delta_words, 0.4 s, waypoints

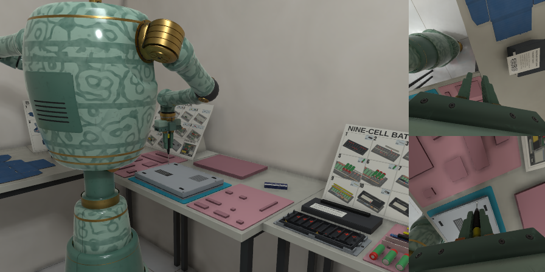R -158 390 1495, 0 100 1, 81 0 59, 14. L -585 307 1503, 0 100 1, -25 -1 97, 22. Base. Camera 506, 0 22 97, 100 -1 0

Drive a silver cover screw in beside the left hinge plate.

R right 1 cw 54 close 13 L right 0
